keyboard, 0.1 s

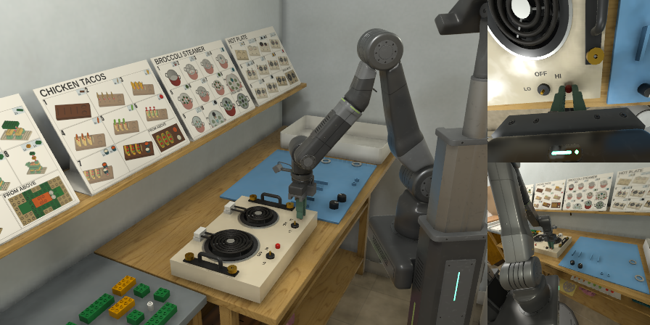R 162 749 1317, 0 100 0, 47 0 88, 13. Base. Camera 830, -1 39 92, 100 3 0

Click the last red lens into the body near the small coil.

> f1 w1 x13
